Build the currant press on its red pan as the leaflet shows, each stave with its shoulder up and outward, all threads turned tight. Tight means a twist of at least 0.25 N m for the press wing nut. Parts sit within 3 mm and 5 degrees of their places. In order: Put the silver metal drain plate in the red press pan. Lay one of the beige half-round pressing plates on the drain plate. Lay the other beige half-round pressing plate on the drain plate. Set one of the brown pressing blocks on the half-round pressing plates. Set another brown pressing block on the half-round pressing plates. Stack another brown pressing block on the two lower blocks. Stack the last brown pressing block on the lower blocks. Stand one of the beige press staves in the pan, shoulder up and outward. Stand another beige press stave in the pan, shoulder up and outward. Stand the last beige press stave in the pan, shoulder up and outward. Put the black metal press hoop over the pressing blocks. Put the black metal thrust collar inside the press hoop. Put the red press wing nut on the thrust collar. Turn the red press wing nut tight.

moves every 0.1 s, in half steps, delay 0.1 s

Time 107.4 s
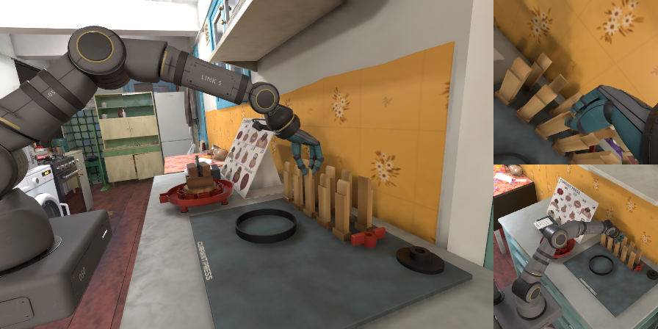C512 R536535396505600502595495531003t513532604i517548605m503548605e437469368

R418458521510512505500
R393468532513516506500
R374476541515520507500
R369482543515522507500
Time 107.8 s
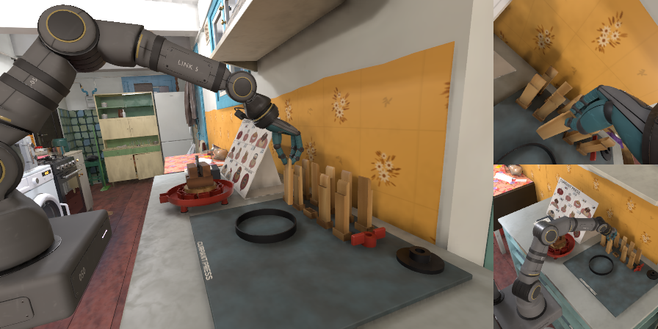C512 R522529400503600507597495525003t513532604i517548605m504547605e426460367

R369484549515522507500
R374484556515520507500
R381486571515518505500
R389488582515518505500
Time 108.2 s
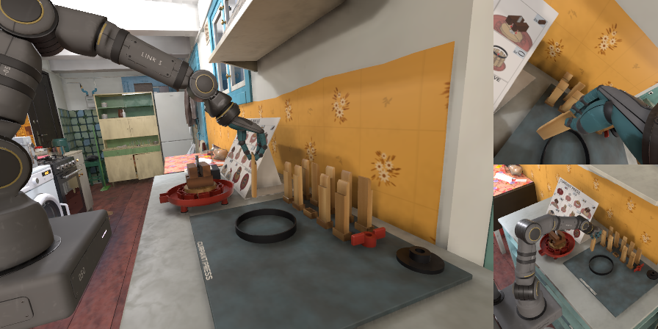C512 R500526409501599517599497512003t513532604i517548605m504547605e409452366

R402492599512516504500e432504529
R416494609510514503500
R431496614507510502500
R441498608507508502500
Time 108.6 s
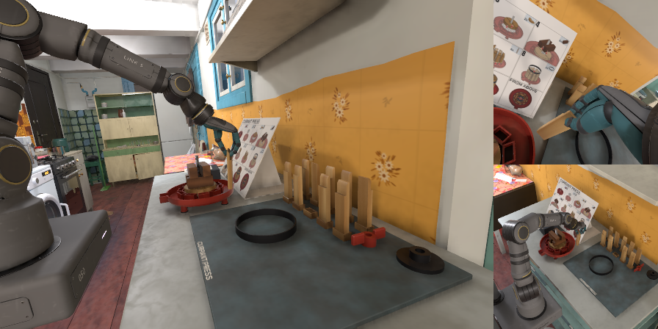C512 R484525426501597523600498503003t513532604i517548605m504547605e397452369

R453506583505506502500
R464514553
R479514525503502501500
hold
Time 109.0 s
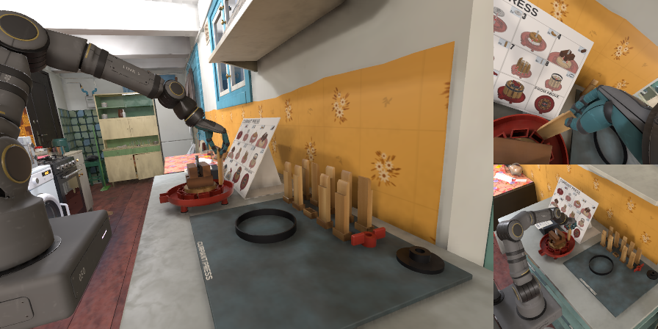C512 R476526440501597526600499499003t513532604i517548605m504547605e392456377

hold
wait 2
Rt500510496m500496498
hold
R503498497
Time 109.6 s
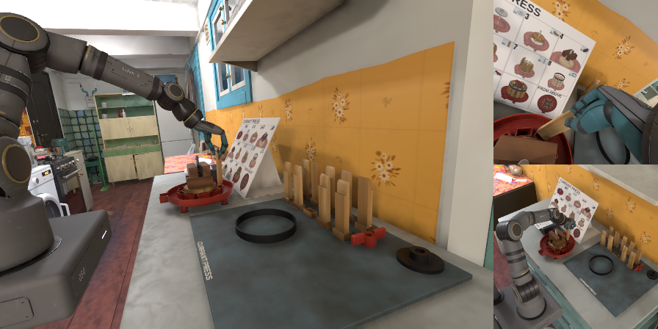C512 R475527440501596526600499499003t513532604i517548605m504547605e391456378

hold
hold
R497498497502490495500
R494498496505482490500
R494498496
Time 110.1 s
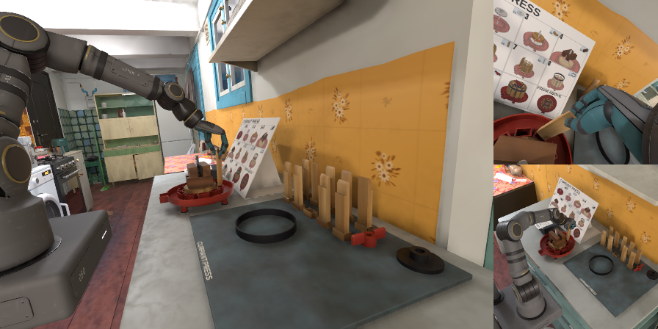C512 R475526440501596527600499500003t513532604i517548605m504547605e391456378

R497500497502490495500
R500506500
R502510499
R501512497
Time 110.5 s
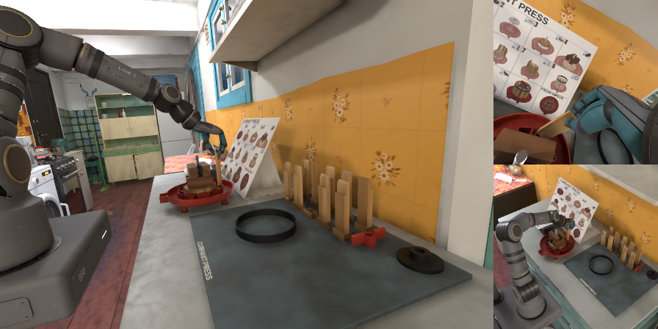C512 R474526440503596528600494508003t513532604i517548605m504547605e391454375

R501510496
R500506494499500498500
R498502494494500496500
R496498501487500494500
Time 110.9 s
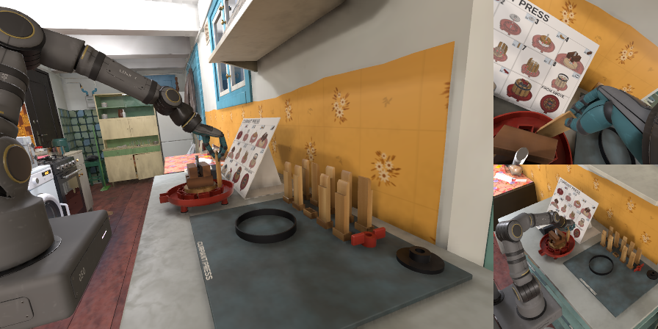C512 R474528440503596528600494508003t513532604i517548605m504547605e391455376

R497496510479500495500
R497496520473500497500
R499498526470500498500
R498500529470500498500
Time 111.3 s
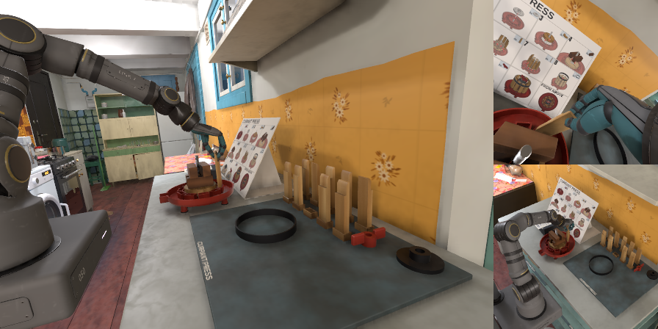C512 R473528441506598519599492509003t513532604i517548605m504547605e389457379

R498500529471500498500
R498500524477500496500
R498502518483498495500
R500502511490498497500
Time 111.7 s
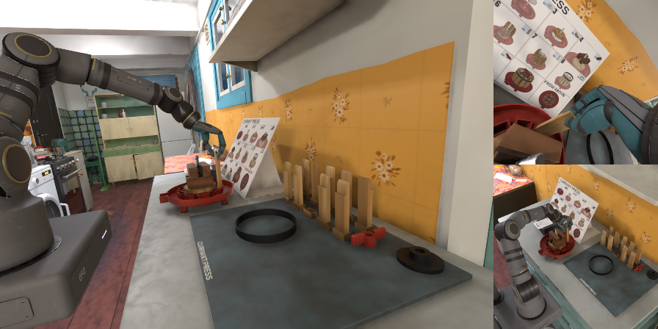C512 R473528445508600502599492510003t513532604i517548605m504547605e389463387

R501502504
R502502499
hold
hold
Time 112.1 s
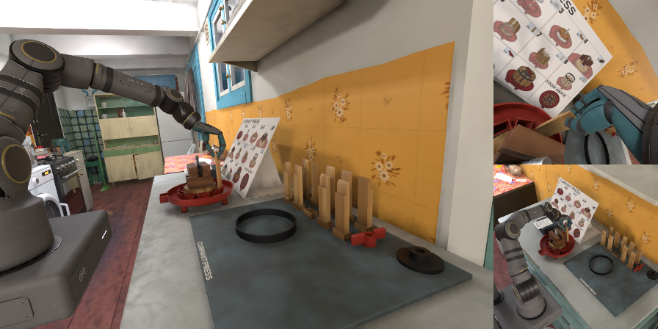C512 R473529446509600498599491511003t513532604i517548605m504547605e389465388

hold
R502506499
R502512499
R502520499
R502518499
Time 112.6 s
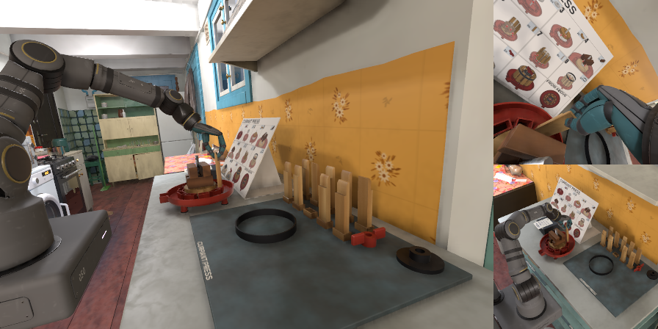C512 R473530446509600498599491511003t513532604i517548605m504547605e389465389

R499514498
hold
Rt499510497i500493497
hold
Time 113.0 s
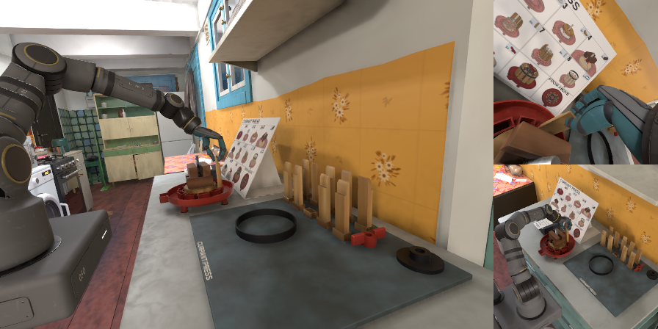C512 R473533447509600498599491511003t513532604i517548605m504547605e389466390

R502498499
Rt500508498i500495499m500497499
Rt500503499i500498499m500499499
Rt500499500i500501500m500501500
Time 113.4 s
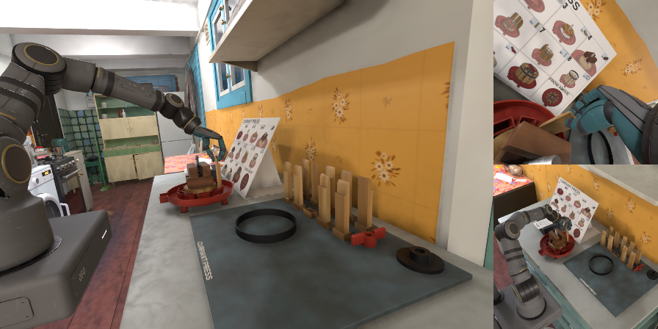C512 R473533447509600498599491511003t513531604i518548605m504547605e389466390

Rt500499500m500501500
Rt500498500i500502500m500502500
Rt500498500i500502500m500503500
Rt500494500i500505500m500506500
Rt500495500
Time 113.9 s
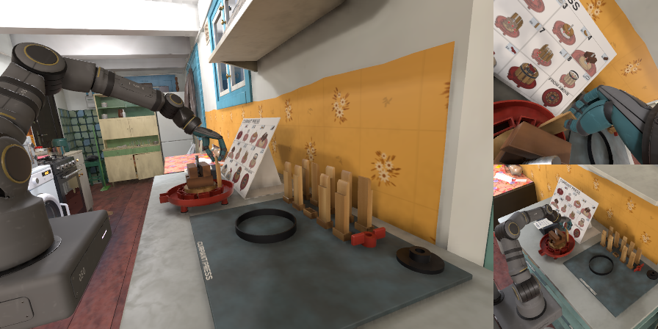C512 R473533447509600498599491511009t512528605i518551605m504550605e389466390

hold
hold
R501496497
R503480497
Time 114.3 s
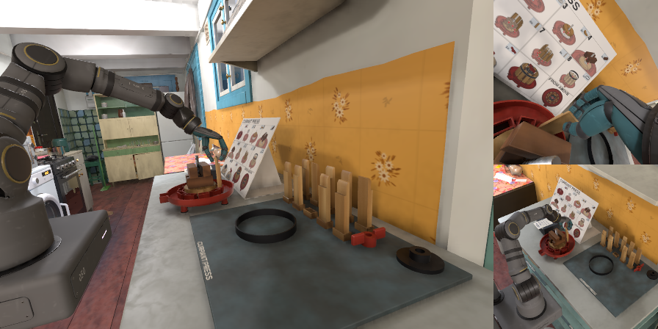C512 R473533447509600498599491511017t512524605i518554605m504555605e389466390

R509460495
R532442482501498502500
R564438464501496502500
R596454442501492502500
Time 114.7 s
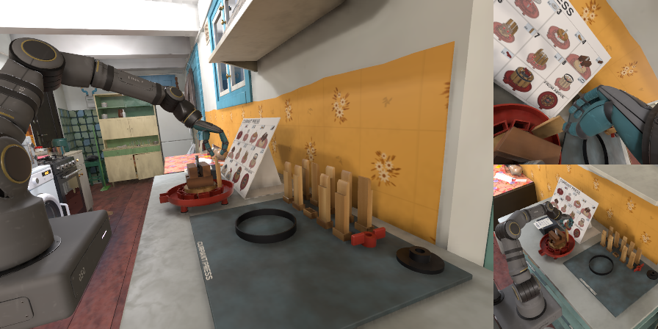C512 R475526445509600498599492512018t512524605i518555605m504555605e390464388

R614476427501490502500
R624496419503488501500
R625504417503486501500
R627508416503486501500
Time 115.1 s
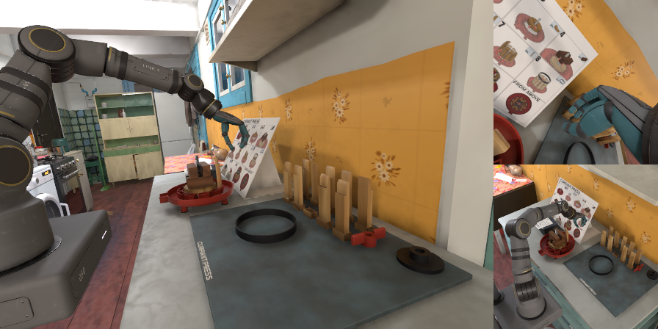C512 R494522434508600499598493517018t512524605i518555605m504555605e400461384

R626508414503486501500
R627510416503486503500
R626512418503486503500
R622518426503488501500
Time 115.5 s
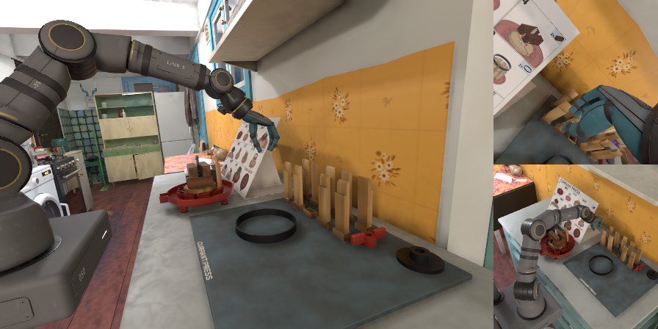C512 R515524420506600500597494525018t512524605i518555605m504555605e416461378

R611526437503488501500
R584536461
R551540484
R521532499
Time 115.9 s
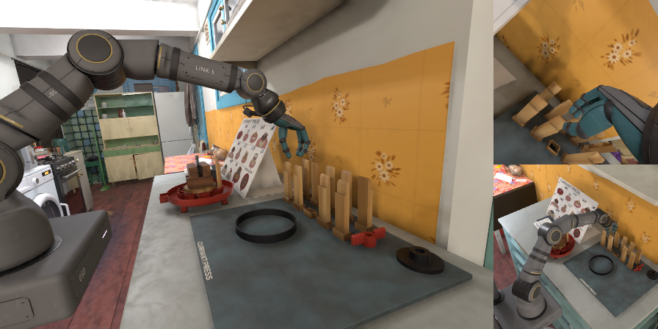C512 R532528410505600501595495531018t512524605i518555605m504555605e432468373

hold
hold
hold
hold
hold
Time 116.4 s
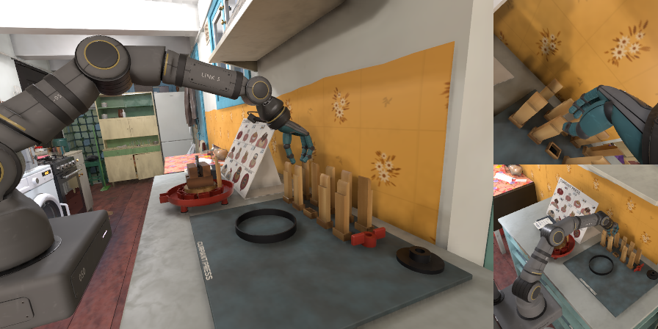C512 R534531411505600502595495531018t512524605i518555605m504555605e435471373

hold
R500498500
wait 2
R500514500
R498526501
R498536501
R499534498
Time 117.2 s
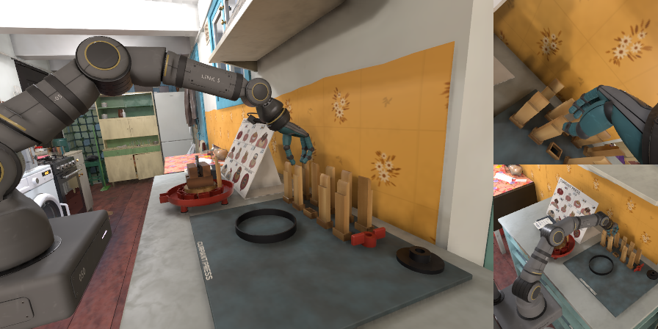C512 R534533411505600502595494531018t512524605i518555605m504555605e435472374

R499524498
hold
hold
hold
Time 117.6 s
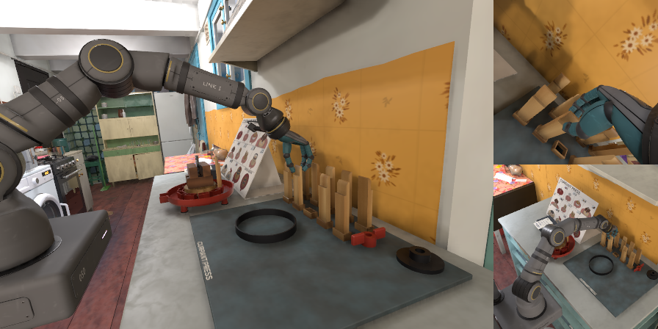C512 R533538411505600502595495531018t512524605i518555605m504555605e435472374

hold
Rt500506500i500496500m500495500
hold
Rt500506500i500495500m500494500
Rt500506500i500495500m500494500
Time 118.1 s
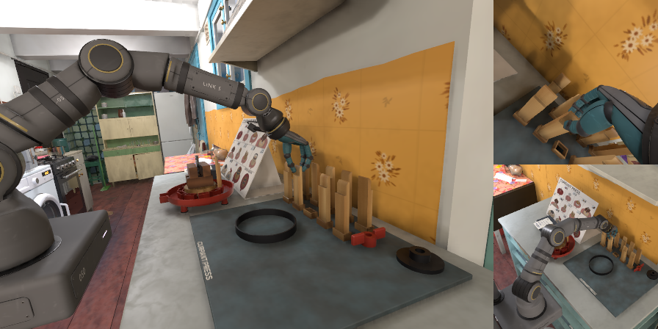C512 R533538411505600502595495531010t513529605i518551605m504551606e435472374

Rt500505500i500495500m500494500
Rt500501500i500495500m500498500
Rt500505498i500498499m500498498
Rt501509497i499497498m500497498
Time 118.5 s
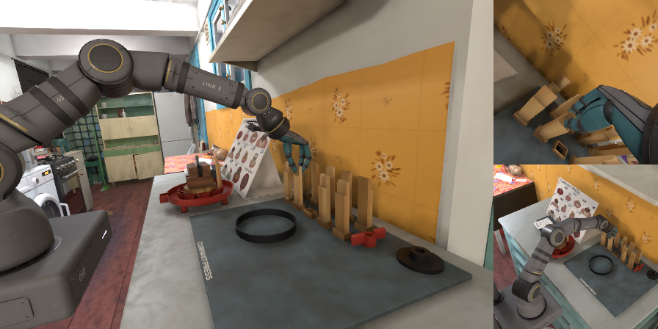C512 R533538411505600502595494531005t512530606i518548606m503547606e435472374

Rt501514495i499495497m500496498
Ri499494497
R499492498i500493498
R494476496
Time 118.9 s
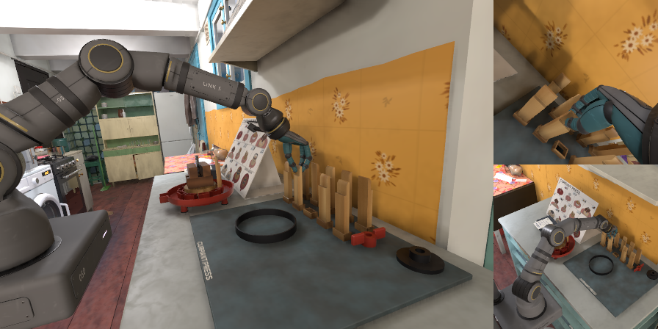C512 R533538411505600502595495531003t513532605i517548605m503548606e435472374

R484462497500494500500t501511496
R471454502497484499500
R453458511497468499500
R437470521495450498500
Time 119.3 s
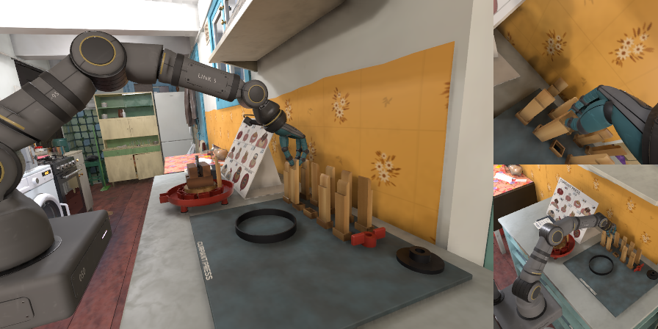C512 R530532411506600501593494536003t513532604i518548605m503548606e433469373

R425480527494436496500
R420486531494430494500e479460452
R418488532495428493500e481466454
R416488532497428492500
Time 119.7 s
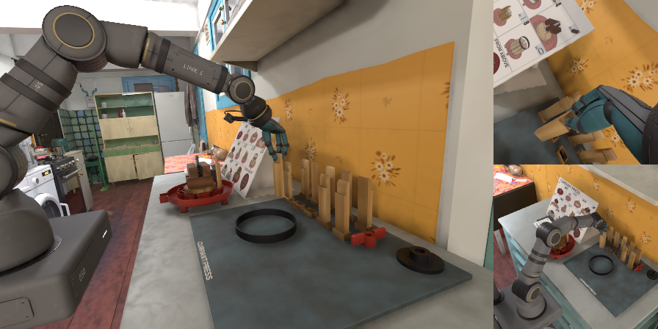C512 R516529417509600500571493570003t513532604i518548605m503548606e428460363

R417488530497428492500
R417488530498428494500
R417490530500428494500
R417490530500428494500
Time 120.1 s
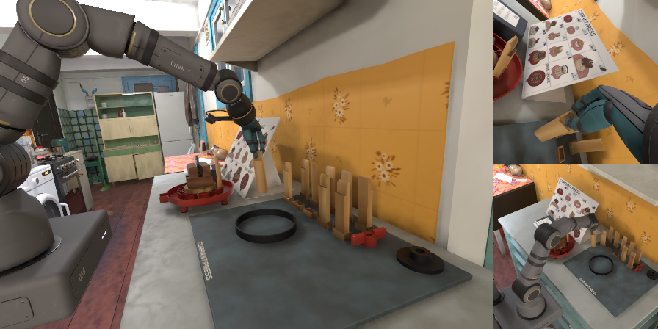C512 R504527421513599502541492591003t513532604i518548605m503548606e426457358

R418490527502428493500
R423490523502428493500
R430492519502428493500
R436496512504428492500
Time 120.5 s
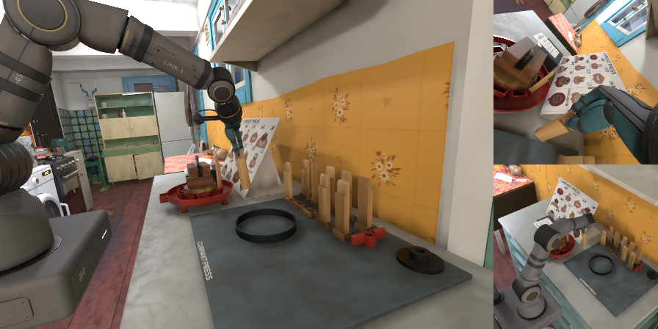C512 R491525426515598509500491600003t513532604i518548605m503548606e425455354

R441498507504428494500
R446498503504430494500
R448498502505430496500
R449498501507430495500
